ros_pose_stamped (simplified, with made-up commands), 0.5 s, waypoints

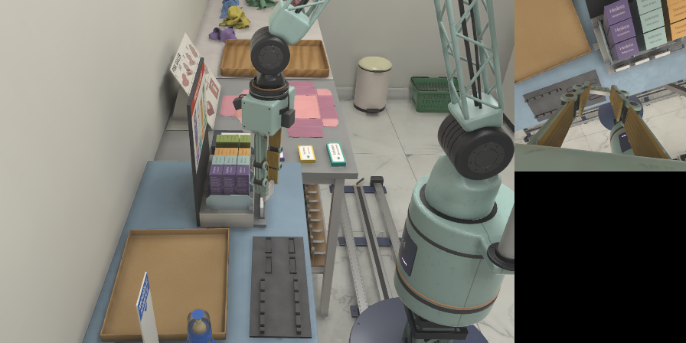R 540 33 182, 0 2 -100, -46 -89 -1, 47. Camera 556 1067 914, 1 -83 -56, -100 -1 0
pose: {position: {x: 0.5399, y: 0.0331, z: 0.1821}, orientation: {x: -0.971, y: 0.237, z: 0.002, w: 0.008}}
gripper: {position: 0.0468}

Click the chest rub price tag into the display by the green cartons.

pose: {position: {x: 0.5435, y: -0.0716, z: 0.1723}, orientation: {x: -0.742, y: 0.670, z: 0.001, w: -0.001}}
gripper: {position: 0.0390}
